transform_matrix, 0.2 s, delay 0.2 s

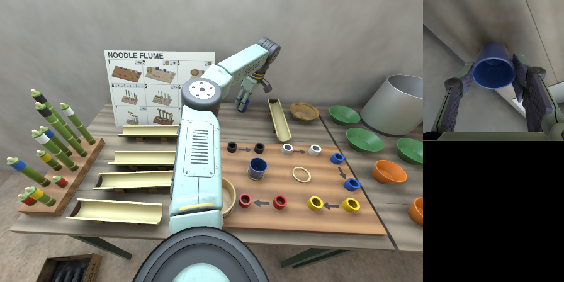R 878 -249 44, 17 17 -97, -70 71 0, 53. Base. Head -8 48. Camera 234 -11 518, 66 -9 -74, -14 -99 0
matrix: -0.688 -0.704 0.174 0.878 -0.684 0.710 0.170 -0.249 -0.243 -0.001 -0.970 0.044; gripper: 0.053
base: 0.000 0.000 0.000
head: -0.140 0.839

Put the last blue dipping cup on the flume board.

matrix: -0.688 -0.704 0.174 0.865 -0.684 0.710 0.170 -0.252 -0.243 -0.002 -0.970 0.063; gripper: 0.047
